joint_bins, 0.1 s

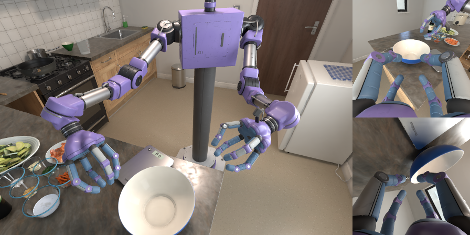R joints 60 31 39 87 -99 -47, 832 -498 1060, 54 47 -70, 35 63 70, 49, tips 0 -34 179, 34 0 179, 0 35 179, -35 0 179. L joints 43 -12 65 -150 85 -131, 789 -100 1090, 34 -89 -29, -56 -44 70, 74, tips 0 47 179, 46 0 179, 0 -46 179, -46 0 179. Camera 1195 -276 1579, -79 4 -61, 8 100 -4

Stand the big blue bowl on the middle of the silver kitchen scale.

132 125 125 119 131 131 64 128 128 128 128 128 128 128 128 128 128 128 128 131 125 121 127 125 127 97 128 128 128 128 128 128 128 128 128 128 128 128
